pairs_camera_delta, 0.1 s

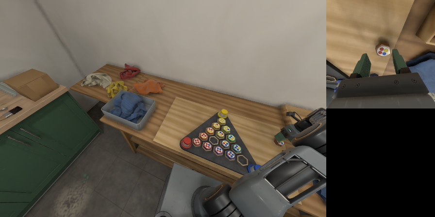R 674 165 603, -1 65 76, 100 3 -1, 56. Base. Camera 635, 0 -65 -76

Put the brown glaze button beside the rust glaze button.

position x=+6 y=+11 z=+9 rotation rx=+0.0 ry=+0.0 rz=-0.4 | base forward=+0 left=+0 turn_left=+0.0
